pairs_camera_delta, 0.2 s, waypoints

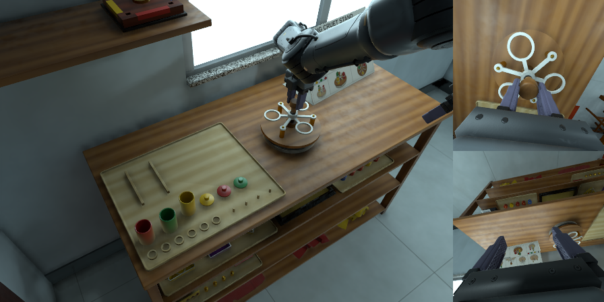R 632 -117 999, -23 36 91, -84 39 -37, 94. L 247 -174 1209, 0 68 73, 56 61 -57, 36. Base. Camera 923, 0 -68 -73

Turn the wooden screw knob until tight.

R: position x=+0 y=+0 z=+0 | L: position x=+0 y=+0 z=+0 rotation rx=+0.0 ry=-0.3 rz=-0.3 grip=+12 | base forward=+0 left=+0 turn_left=+0.0
